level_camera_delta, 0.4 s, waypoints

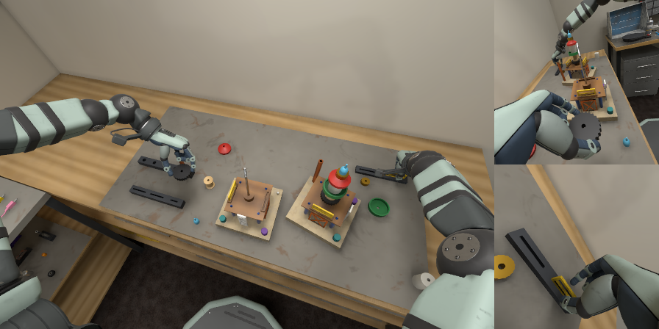R 414 629 366, 16 99 -5, 32 -1 95, 12, tips 13 22 104, 13 57 105, 6 36 62, -8 34 56. L -209 507 327, 9 84 -54, -99 0 -16, 30, tips 14 -9 105, 12 -66 105, 6 -37 55, -8 -36 48. Base. Camera 675, -6 83 55, 100 7 0

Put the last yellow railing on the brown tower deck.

R500499501500500501490t500508500i500491500m500500500r500500499 L500500500500500500486t501492500i501508499m500500500r500501501 B500500500
